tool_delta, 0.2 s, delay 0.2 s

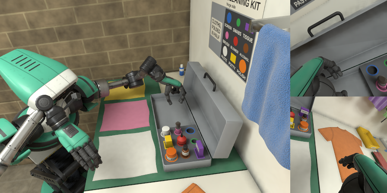R -255 534 475, 0 100 0, 82 0 -57, 96, tips 15 -12 123, 21 106 124, 4 106 125, -13 107 122, -28 104 102. L 91 565 800, 5 98 -17, -98 1 -21, 34, tips 15 -22 125, 23 -71 125, 6 -72 125, -10 -40 66, -22 -39 60. Base. Camera 707, -5 55 84, 100 10 0

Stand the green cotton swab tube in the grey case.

R500500500 L408498484501494491501t499499500m500500500r500500500l500500500 B500500500
